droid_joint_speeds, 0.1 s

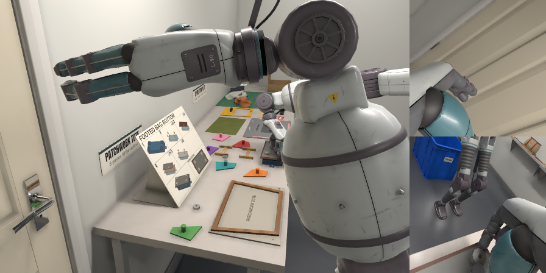R joints 87 63 -78 65 114 -97 -129, 629 -566 49, 2 1 -100, -61 79 -1, 15, tips 24 34 133, 26 83 135, 8 54 92. L joints 69 23 2 114 11 -81 107, 839 366 588, 89 -45 -9, -43 -88 19, 119, tips 21 14 152, 30 -130 154, 6 -130 154. Torso joints 484. Base. Camera 608 736 636, 26 -89 -36, -96 -28 -1

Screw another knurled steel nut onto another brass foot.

[0.33, -0.15, -0.48, 0.21, -0.67, -0.42, -1.47, 0.88, 0.000, 0.000, 0.000, 0.000, 0.000, 0.000, 0.000, 0.000, 0.000, 0.02, 0.00, 0.00, 0.00, 0.00, -0.01, 0.00, 0.00, 0.000, 0.000, 0.000, 0.000, 0.000, 0.000, 0.000, 0.000, 0.000, -0.006, 0.000, 0.000, 0.00]
